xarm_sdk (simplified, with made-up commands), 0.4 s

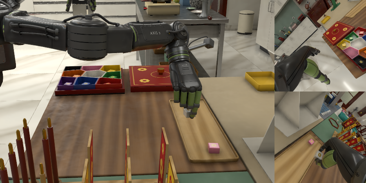R 461 -558 93, 0 -1 -100, -32 -95 1, 14, tips 15 25 124, 15 64 126, 7 43 69, -10 41 61, -21 40 55. L 499 274 275, 1 0 -100, -82 57 0, 96, tips 15 12 123, 21 -106 124, 4 -106 125, -13 -107 122, -28 -104 102. Base. Camera -118 -1213 495, 49 79 -37, 85 -53 -1
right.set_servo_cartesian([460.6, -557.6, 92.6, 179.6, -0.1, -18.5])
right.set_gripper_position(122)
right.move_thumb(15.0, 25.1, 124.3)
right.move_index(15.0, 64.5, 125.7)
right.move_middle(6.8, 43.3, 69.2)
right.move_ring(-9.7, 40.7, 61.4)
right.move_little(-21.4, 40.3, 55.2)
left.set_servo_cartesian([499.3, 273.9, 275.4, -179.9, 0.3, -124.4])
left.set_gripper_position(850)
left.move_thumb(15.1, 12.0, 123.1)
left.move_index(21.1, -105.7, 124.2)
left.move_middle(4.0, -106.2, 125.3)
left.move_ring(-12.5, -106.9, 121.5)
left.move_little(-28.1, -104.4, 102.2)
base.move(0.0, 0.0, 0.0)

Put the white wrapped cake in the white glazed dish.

right.set_servo_cartesian([482.0, -460.1, 94.3, 180.4, 0.0, 8.6])
right.set_gripper_position(0)
right.move_thumb(15.8, 29.4, 123.6)
right.move_index(15.3, 60.6, 124.8)
right.move_middle(6.7, 43.3, 69.0)
right.move_ring(-9.8, 40.8, 61.4)
right.move_little(-21.1, 40.3, 55.0)
left.set_servo_cartesian([499.6, 273.7, 275.3, -179.8, 0.3, -124.4])
base.move(-0.1, 0.2, 0.0)
